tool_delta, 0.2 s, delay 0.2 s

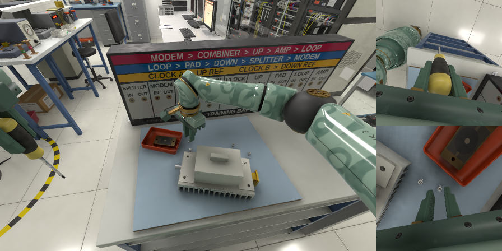R 4 436 390, 0 100 -2, -64 1 76, 20. L -327 228 193, 0 100 0, -16 0 99, 29. Base. Head -7 44. Camera 492, 0 70 72, 100 0 0

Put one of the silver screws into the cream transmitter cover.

R500500508499500500500 L500500500500500500471 B500500500
